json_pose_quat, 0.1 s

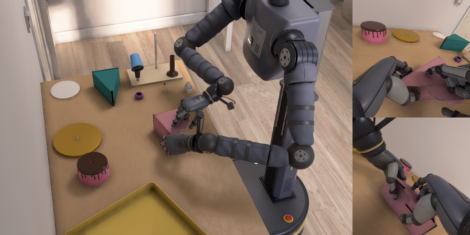R 434 90 929, 47 7 -88, 87 12 47, 45, tips 15 6 124, 15 90 125, 6 43 75, -9 40 65, -21 39 59. L 484 121 899, -11 -75 -65, -99 15 0, 37, tips 15 -17 125, 21 -71 126, 4 -67 125, -13 -62 121, -28 -65 109. Base. Camera 840 1375 2167, -21 -72 -66, -96 28 0
{"right": {"position": [0.434, 0.090, 0.929], "rotation": [0.159, 0.636, 0.732, 0.184], "gripper": 0.045, "thumb": [0.015, 0.006, 0.124], "index": [0.015, 0.090, 0.125], "middle": [0.006, 0.043, 0.075], "ring": [-0.009, 0.040, 0.065], "little": [-0.021, 0.039, 0.059]}, "left": {"position": [0.484, 0.121, 0.899], "rotation": [0.318, 0.593, -0.688, 0.273], "gripper": 0.037, "thumb": [0.015, -0.017, 0.125], "index": [0.021, -0.071, 0.126], "middle": [0.004, -0.067, 0.125], "ring": [-0.013, -0.062, 0.121], "little": [-0.028, -0.065, 0.109]}, "base": [0.000, 0.000, 0.000]}

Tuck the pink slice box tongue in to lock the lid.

{"right": {"position": [0.431, 0.093, 0.929], "rotation": [0.148, 0.639, 0.735, 0.173], "gripper": 0.044, "thumb": [0.016, 0.005, 0.124], "index": [0.015, 0.087, 0.125]}, "left": {"rotation": [0.318, 0.592, -0.688, 0.273], "gripper": 0.022, "thumb": [0.015, -0.038, 0.121], "index": [0.021, -0.057, 0.122], "middle": [0.004, -0.062, 0.123], "ring": [-0.013, -0.062, 0.120], "little": [-0.027, -0.065, 0.109]}}
